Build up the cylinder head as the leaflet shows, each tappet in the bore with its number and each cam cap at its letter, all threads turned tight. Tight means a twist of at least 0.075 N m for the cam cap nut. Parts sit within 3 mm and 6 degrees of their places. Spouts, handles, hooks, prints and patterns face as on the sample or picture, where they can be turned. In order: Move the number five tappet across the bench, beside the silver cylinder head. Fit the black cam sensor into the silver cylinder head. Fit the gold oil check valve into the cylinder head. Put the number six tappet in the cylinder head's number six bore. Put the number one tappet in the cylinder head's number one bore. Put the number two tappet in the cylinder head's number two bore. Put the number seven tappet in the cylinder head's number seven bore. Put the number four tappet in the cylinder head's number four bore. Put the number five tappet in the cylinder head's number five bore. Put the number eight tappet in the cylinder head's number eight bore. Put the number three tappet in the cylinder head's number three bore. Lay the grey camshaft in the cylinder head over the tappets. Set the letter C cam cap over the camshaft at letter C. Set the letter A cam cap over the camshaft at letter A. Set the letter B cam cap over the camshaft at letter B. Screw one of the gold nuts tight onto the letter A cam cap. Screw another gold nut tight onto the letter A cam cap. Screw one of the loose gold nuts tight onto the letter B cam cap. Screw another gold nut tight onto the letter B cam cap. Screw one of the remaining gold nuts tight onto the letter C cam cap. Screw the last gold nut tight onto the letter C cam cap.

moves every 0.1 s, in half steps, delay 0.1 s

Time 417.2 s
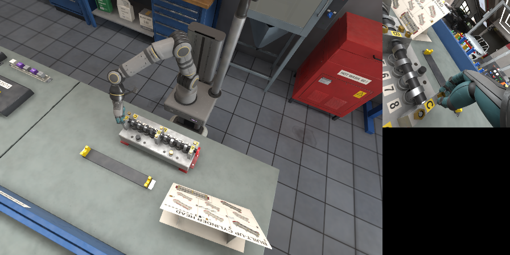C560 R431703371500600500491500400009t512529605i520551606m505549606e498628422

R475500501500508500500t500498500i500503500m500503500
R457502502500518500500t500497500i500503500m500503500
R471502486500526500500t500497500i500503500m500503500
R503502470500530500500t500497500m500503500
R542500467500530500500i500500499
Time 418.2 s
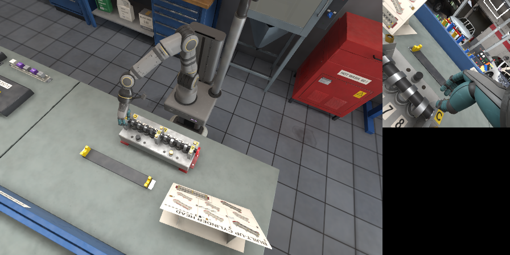C560 R436703369500600500461500408019t512524605i520555605m505555605e505626430

R438502528
R431502505t499500500m499494499
R456502476m500493498
R493500454i498495500m500498500
R536500453500500500500i499499500
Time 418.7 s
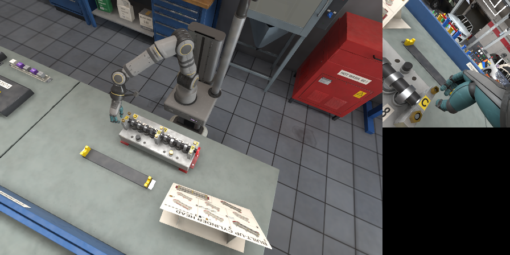C560 R426703371500600500459500409018t513524604i520555605m505554605e501627425

R561500470m500501500
R562500501
R549500523t510504500
R502500543
R461500548t502501500
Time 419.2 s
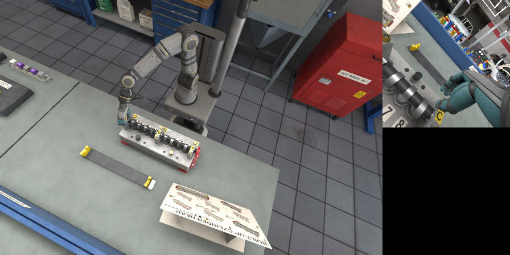C560 R436703370500600500460500409018t513524604i520555605m505555605e506626431

R438500528
R431502505t499500500m499494499
R456502476m499493498
R493502454i499495500m500498500
R536500453i500499500
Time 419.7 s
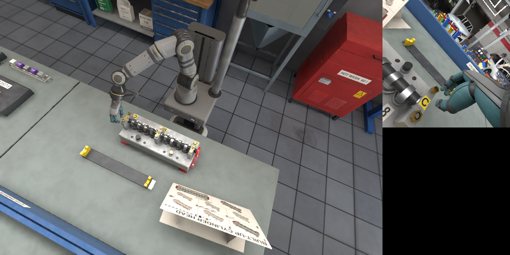C560 R426704370500600500460500409018t513524604i520555605m505554605e501627424

R561498470
R562498501
R549500523t510504501
R502500543t506504500
R461502548t502501500
